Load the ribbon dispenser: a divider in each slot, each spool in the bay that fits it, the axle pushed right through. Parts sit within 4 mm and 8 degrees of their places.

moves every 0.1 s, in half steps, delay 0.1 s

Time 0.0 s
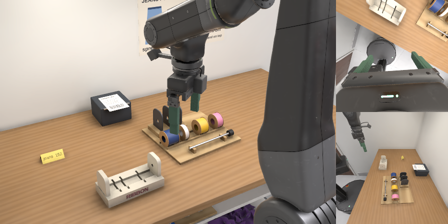C529 R513618449500600500543500590110e545507380

hold
R498502506
R497508520502502501500
R493518542502506501500
R488526561502510501460
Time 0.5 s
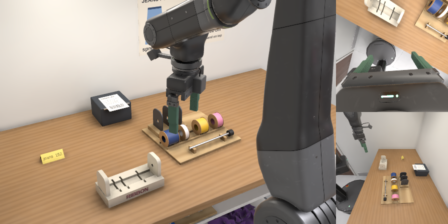C529 R513619453499600501544500590110e544508382

R483532578503514502460
R480538591505516504460
R481540597506516505460
R480540598506518505460
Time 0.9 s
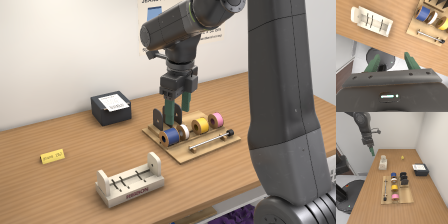C529 R509627471498600503554499584070e536513397

R481538597506520505460
R480538598506520505500
R480538598506518505473
R481540597506518505500
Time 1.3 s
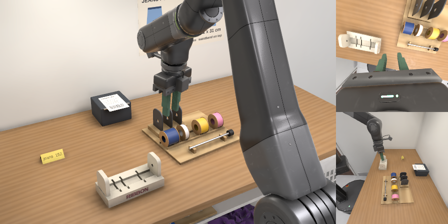C529 R504636493495600507566498576030e529523415

R483540598506520505500
R481538597505518506500
R481538597505518506500
R481540597506518505500
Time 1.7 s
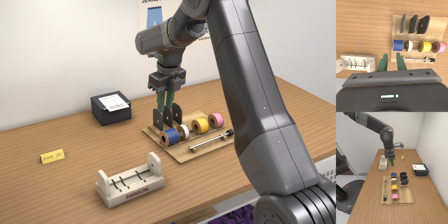C529 R499645515492599510576499565024e524536431

R481538587505514504500
R485534575504512505500
R490526555
R494520534503504502500
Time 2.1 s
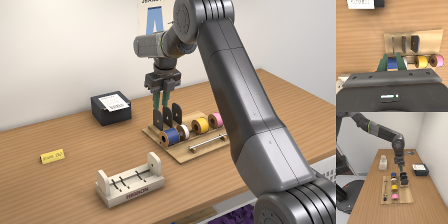C529 R496654534490599513582500557024e521552444

R496510515
R498502503
hold
hold
hold
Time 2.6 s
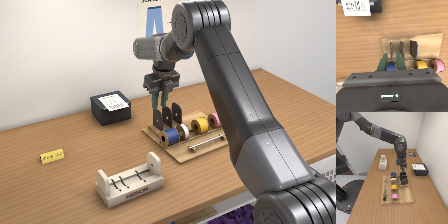C529 R495656537490598514583500556024e520558448

hold
hold
R501496496
R501494496
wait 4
R502498497
hold
hold
